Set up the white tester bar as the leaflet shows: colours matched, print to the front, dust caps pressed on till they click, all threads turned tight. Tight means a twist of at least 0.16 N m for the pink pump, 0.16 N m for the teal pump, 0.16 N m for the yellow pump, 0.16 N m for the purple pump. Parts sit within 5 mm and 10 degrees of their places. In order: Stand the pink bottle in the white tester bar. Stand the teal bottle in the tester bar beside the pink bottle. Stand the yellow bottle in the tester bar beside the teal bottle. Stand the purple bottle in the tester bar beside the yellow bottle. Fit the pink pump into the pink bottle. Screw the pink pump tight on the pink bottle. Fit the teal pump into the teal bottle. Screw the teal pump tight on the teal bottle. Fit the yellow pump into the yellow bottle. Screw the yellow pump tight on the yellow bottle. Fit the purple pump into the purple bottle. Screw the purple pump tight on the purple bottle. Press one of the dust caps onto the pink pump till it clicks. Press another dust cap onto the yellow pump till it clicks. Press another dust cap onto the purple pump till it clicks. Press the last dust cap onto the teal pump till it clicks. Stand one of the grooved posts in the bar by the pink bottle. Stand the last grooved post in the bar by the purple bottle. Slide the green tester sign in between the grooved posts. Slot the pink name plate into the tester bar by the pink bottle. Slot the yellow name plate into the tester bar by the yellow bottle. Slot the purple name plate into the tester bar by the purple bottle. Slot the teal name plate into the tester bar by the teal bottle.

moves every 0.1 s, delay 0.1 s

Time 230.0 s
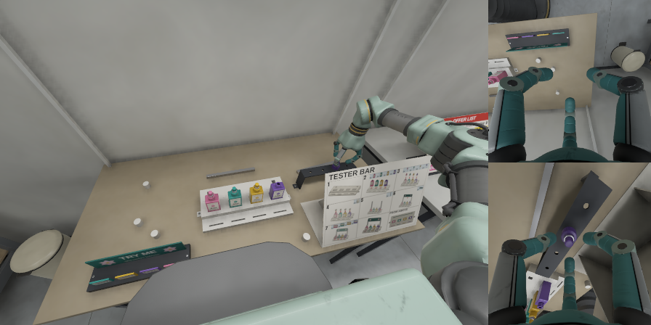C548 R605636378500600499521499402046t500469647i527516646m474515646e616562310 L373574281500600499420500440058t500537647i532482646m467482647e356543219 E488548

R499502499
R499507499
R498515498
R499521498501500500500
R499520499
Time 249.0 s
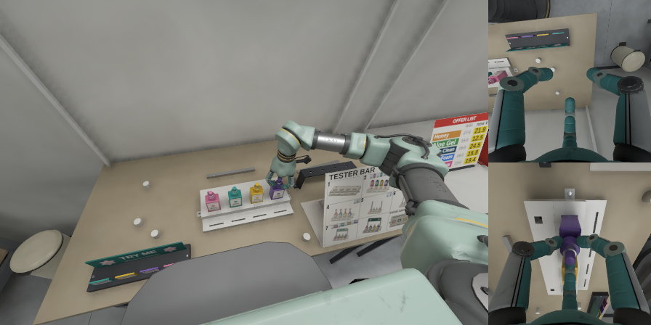C548 R536641351500600500461500408024t500481646i517510646m483510645e599576320 L373574281500600499420500440058t500537647i532482646m467482647e357543219 E488548

R501499499500560500500
R501499499500560500500
R501499499500557500500
R501499499500551500500
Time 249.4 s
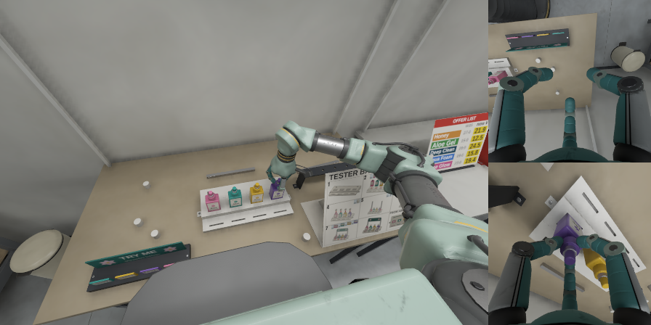C548 R536641351500600500408500462024t500481646i517510646m483510645e599582319 L373574281500600499420500440058t500537647i532482646m467482647e357543219 E488548

R501499499500538500500
R501499499500521500500
hold
R501499499
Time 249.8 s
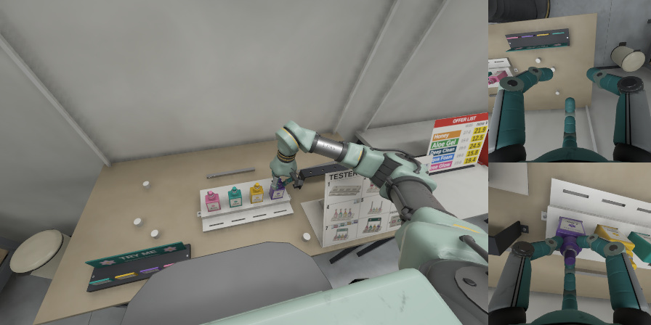C548 R536641350500600500401500512024t500481646i517510646m483510645e598586317 L373574281500600499420500440058t500537647i532482646m467482647e357543219 E488548

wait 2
Rt500508497i490495496m509494496
Rt500499500i499500500m501500500
Rt500498500i501501500m499501500
Rt500498500i502501500m498501500
Rt500497500i503501500m497502500
Rt500495500i504502500m496502500
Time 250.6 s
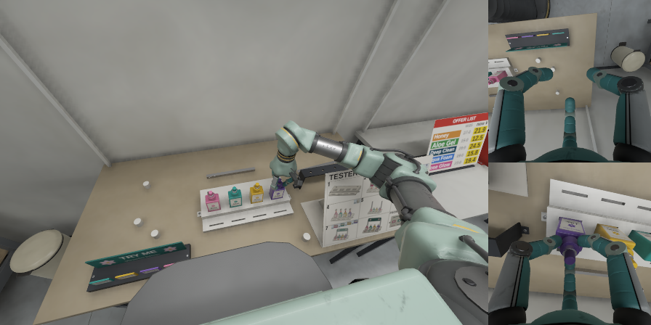C548 R536641350500600500401500513029t500478646i519511646m480512646e598586317 L373574281500600499420500440058t500537647i532482646m467482647e357543219 E488548

Rt500495500i504502500
Ri503502500
hold
Rm499501500
R501498499500492500500
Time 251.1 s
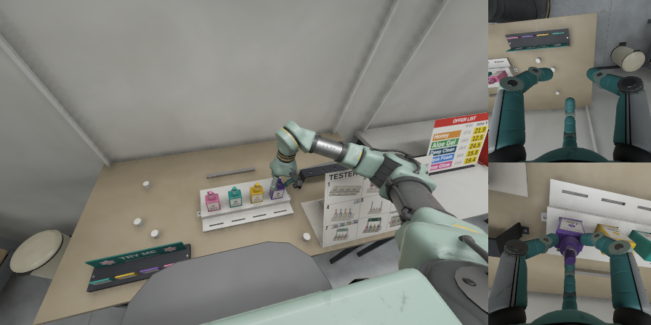C548 R536641350500600500401500513038t500473646i524513646m477514646e598586317 L373574281500600499420500440058t500537647i532482646m467482647e357543219 E488548

R501498499500476500500
R501498499500459500500
R501499499500446500500
R501498499500441500500
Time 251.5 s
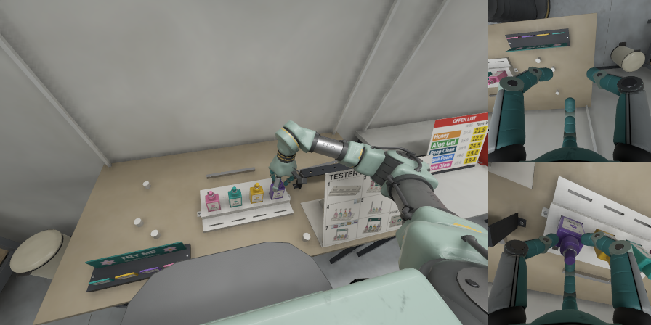C548 R536641350500600500401500487039t500473646i524514646m476514646e598583318 L373574281500600499420500440058t500537647i532482646m467482647e357543219 E488548

R501498499500439500500
R501499499500438501500
R501499499500438501500
R501499499500438500500
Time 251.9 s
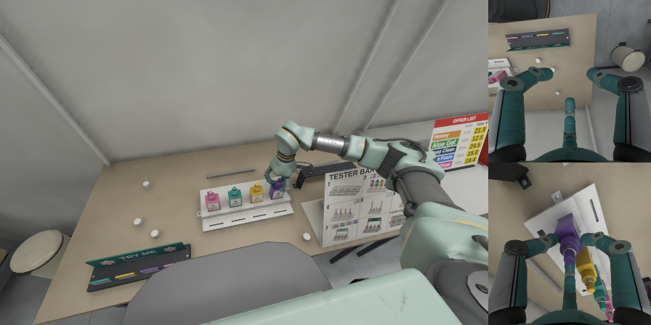C548 R536641350500600500438500422039t500473646i524514646m476514646e599577320 L373574281500600499420500440058t500537647i532482646m467482647e357543219 E488548

R501498499500438500500
R501499500500438500500
R501499500500438500500
R501499499500438500500
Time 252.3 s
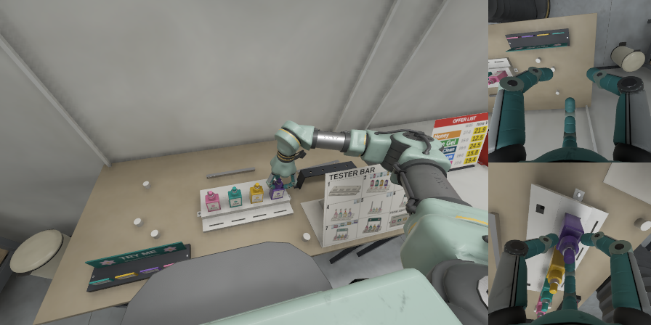C548 R536641350500600500513500401039t500473646i524514646m476514646e599571322 L373574281500600499420500440058t500537647i532482646m467482647e357543219 E488548

R501499499500438500500
R501499499500439501500
R501498499500439501500
R501498499500438500500
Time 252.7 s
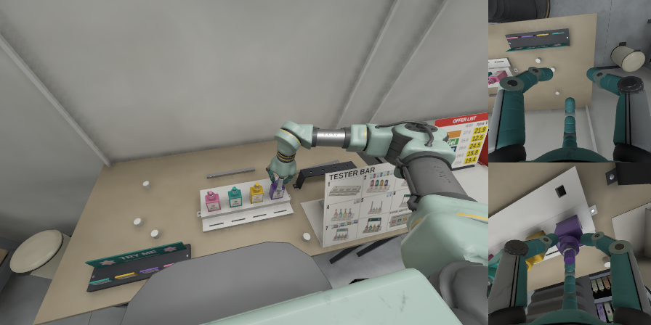C548 R536641351500600500580500440039t500473646i524514646m476514646e599566323 L373574281500600499420500440058t500537647i532482646m467482647e357543219 E488548

R501499499500438500500
R501499499500438500500
R501499499500438500500
R501499499500438500500
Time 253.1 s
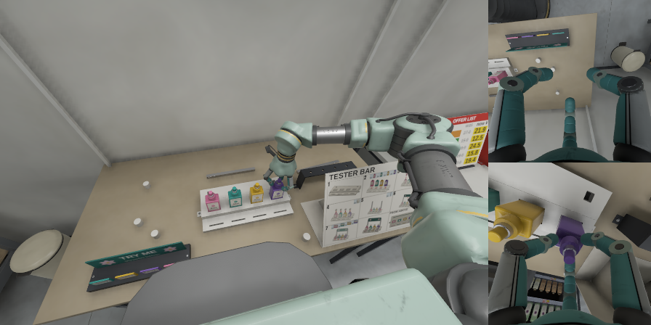C548 R536641351500600500599500515039t500473646i524514646m476514646e598561324 L373574281500600499420500440058t500537647i532482646m467482647e357543219 E488548

R501499499500438500500
R501499499500438500500
R501499499500438500500
R501499499500441500500
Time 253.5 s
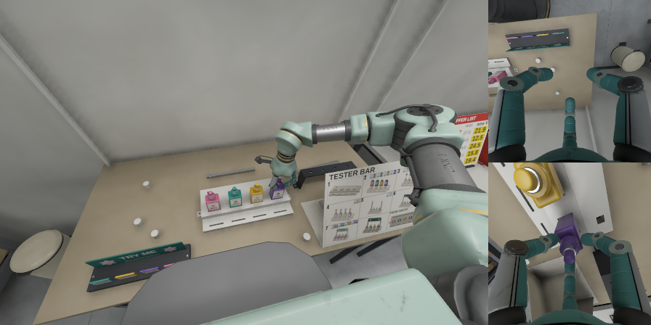C548 R536641351500600500566500575039t500473646i524514646m476514646e597556325 L373574281500600499420500440058t500537647i532482646m467482647e357543219 E488548

R501498499500447500500
R501499499500460500500
R501498499500478500500
hold
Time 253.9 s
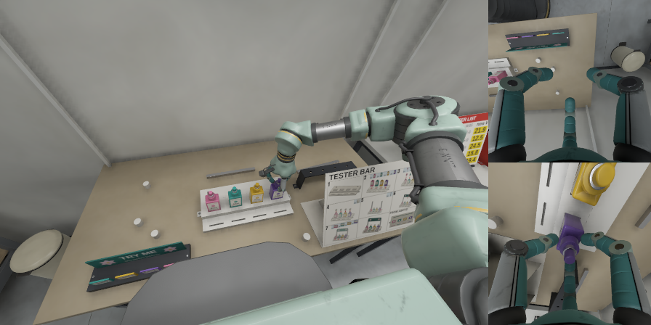C548 R536641351500600500494500600039t500473646i524514646m476514646e595553326 L373574281500600499420500440058t500537647i532482646m467482647e357543219 E488548

hold
hold
Rt500504500i496498500m503498500
hold
Rt500504500i496498500
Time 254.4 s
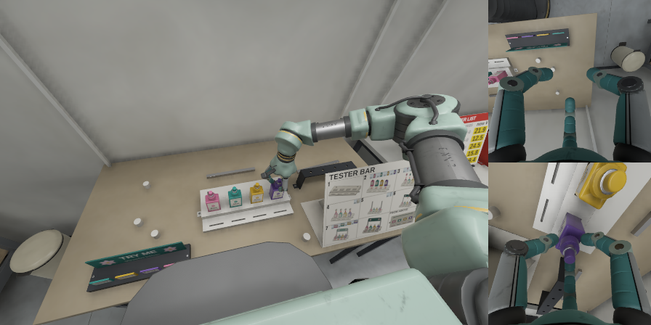C548 R536641350500600500488500599038t500473646i523513646m477514646e595552326 L373574281500600499420500440058t500537647i532482646m467482647e357543219 E488548

Rt500504500i496498500m503498500
Rt500504500i496498500
Rt500504500i496498500m503498500
Rt500499500i501500500m503498501
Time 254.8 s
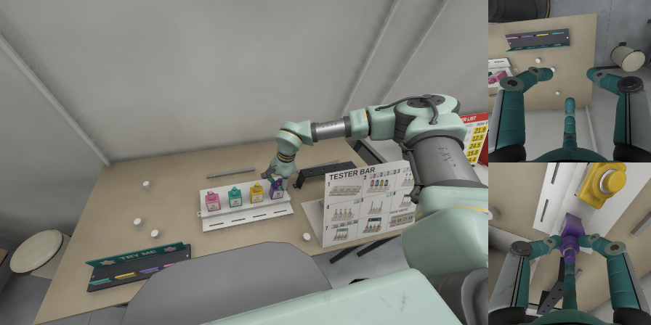C548 R536641350500600500488500599028t500479647i518511647m481512646e595552326 L373574281500600499420500440058t500537647i532482646m467482647e357543219 E488548

Rt500501499i498499499m500499500
Rt500507497i491494496m507496497
Rt500513495i484491492m513493493
R501500499500509500500m513493493
R501500499500525500500
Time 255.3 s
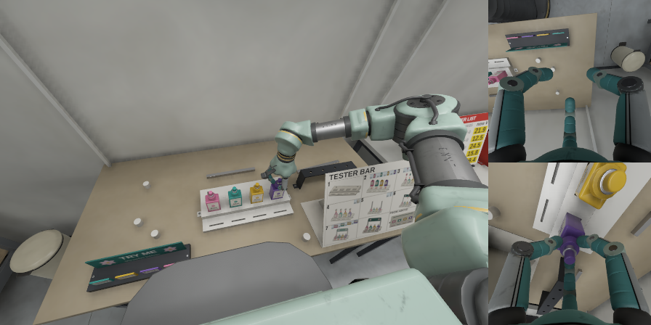C548 R536641350500600500488500599025t500480646i517510646m482511646e595552326 L373574281500600499420500440058t500537647i532482646m467482647e357543219 E488548

R501500499500541500500
R502500499500553500500i486492493m512492494
R502500499500559500500
R502500499500562500500
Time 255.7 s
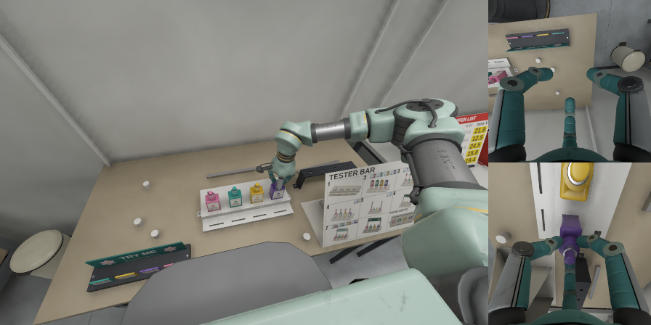C548 R536641351500600500531500595024t500481646i517510646m483511646e596555326 L373574281500600499420500440058t500537647i532482646m467482647e357543219 E488548

R501500499500562500500t500512495i484491492m513491493
R501500499500562500500t500514494i482490490m515490491
R501500499500562500500t500515493i480489489m517489490
R502499499501562500500
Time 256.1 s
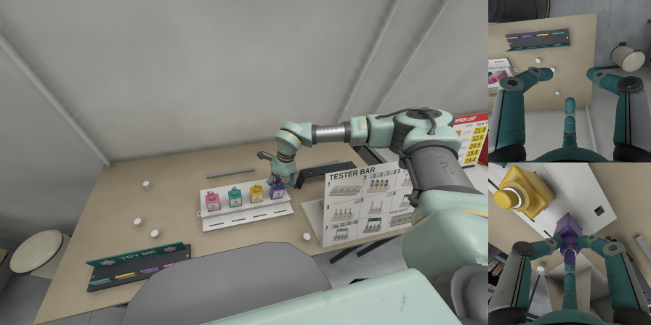C548 R536642350500600500590500544024t500481646i517510646m483511646e597560325 L373574281500600499420500440058t500537647i532482646m467482647e357543219 E488548

R501499499500562500500
R501500499500562500500
R501500499500562500500
R501499498500562500500
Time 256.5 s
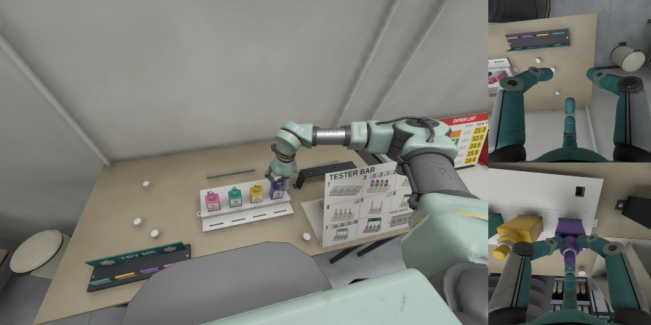C548 R536642351500600500594500467023t500481646i517510646m483511645e598565323 L373574281500600499420500440058t500537647i532482646m467482647e357543219 E488548

R501500498500562500500
R501500499500562500500
R501500499500562500500
R501499499500562500500
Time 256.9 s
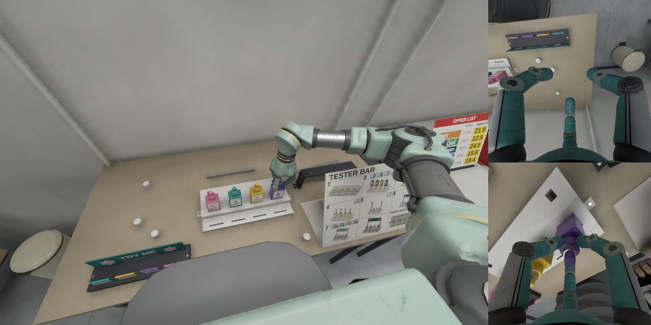C548 R536642350500600500542500409023t500481646i517510646m483511645e599570322 L373574281500600499420500440058t500537647i532482646m467482647e357543219 E488548

R501499499500562500500
R501500499500562500500
R501500499500562500500
R501499499500562500500
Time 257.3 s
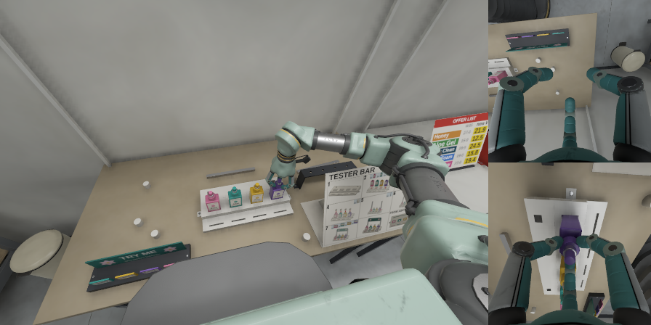C548 R536642350500600500465500406023t500481646i517510646m483511645e599575320 L373574281500600499420500440058t500537647i532482646m467482647e357543219 E488548

R501499499500562500500
R501500499500562500500
R501500499500559500500
R501499499500554500500i480490489m516488490
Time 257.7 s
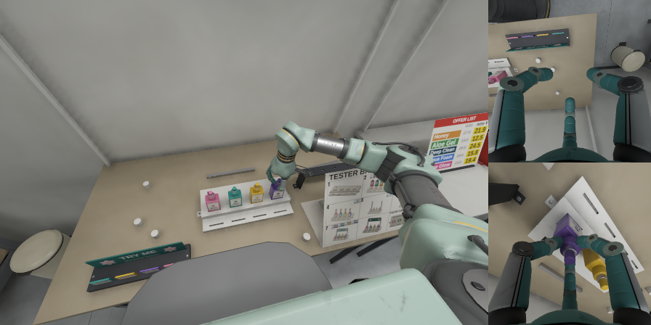C548 R536642350500600500409500460023t500481646i517510646m483511645e599581319 L373574281500600499420500440058t500537647i532482646m467482647e357543219 E488548

R501499499500540500500
R500499499501522500500t500510495i486494493m511491494
hold
Ri486493493
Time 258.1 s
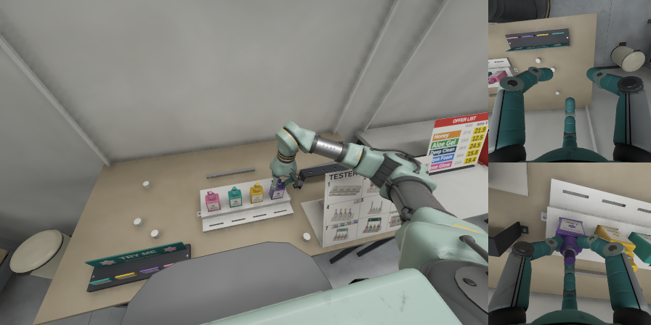C548 R536642350500600500401500513024t500481646i517510646m482510645e598586317 L373574281500600499420500440058t500537647i532482646m467482647e357543219 E488548

Rm512492494
hold
Rt500505498i493496497m506496497
Rt500501500i499500500m501500500
Rt500499500i501501500m499501500
Rt500498500i502501500m498501500
Rt500496500i503502500m497501500
Rt500495500i505503500m496502500
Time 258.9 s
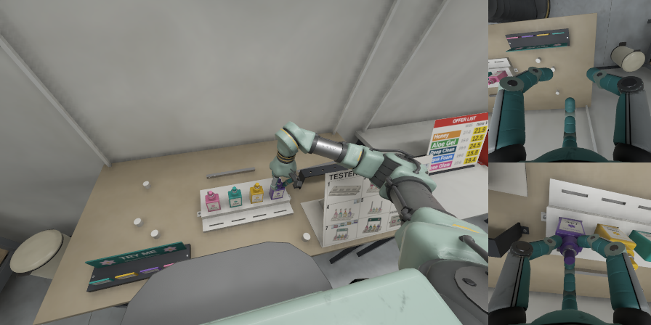C548 R536642350500600500401500514028t500478646i518511646m480511646e598586317 L373574281500600499420500440058t500537647i532482646m467482647e357543219 E488548

Rt500495500
hold
Ri502501500
Ri501500500m499501500
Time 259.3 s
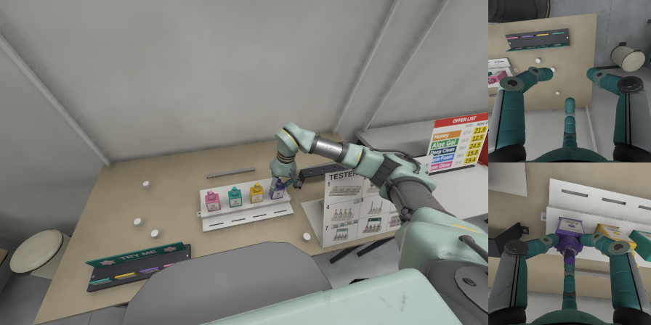C548 R536642350500600500401500514038t500472646i523514646m477513646e598586317 L373574281500600499420500440058t500537647i532482646m467482647e357543219 E488548

R502499499500492500500
R502499500500476500500
R501498500500460500500
R501498499499448500500
